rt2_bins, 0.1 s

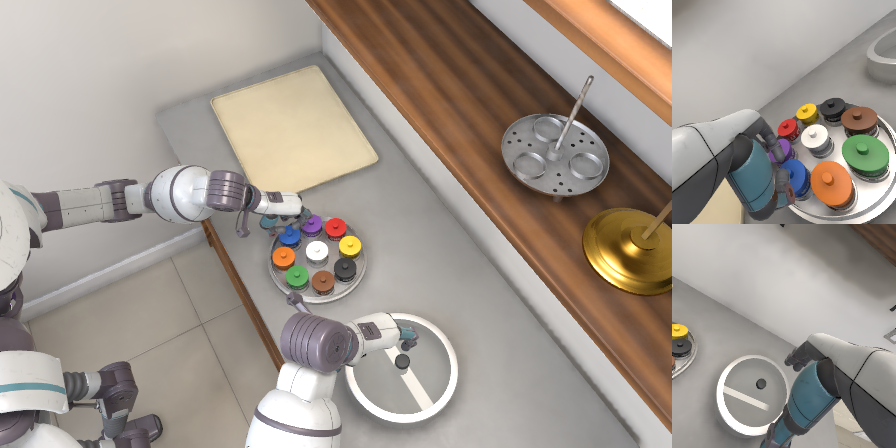R 707 -294 272, 0 0 -100, 100 0 0, 119, tips 21 -14 152, 30 130 154, 6 130 155. L 698 156 73, 7 0 -100, -100 0 -7, 6, tips 24 -38 132, 27 -74 134, 9 -56 79. Base. Camera 490 -639 1353, 21 50 -84, 92 -40 0

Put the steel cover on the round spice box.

0 128 128 128 128 128 128 0 128 128 128 128 128 128 128 128 128 128 128 134 128 128 128 220 128 127 127 128 128 128 128 128 128 128 128 128
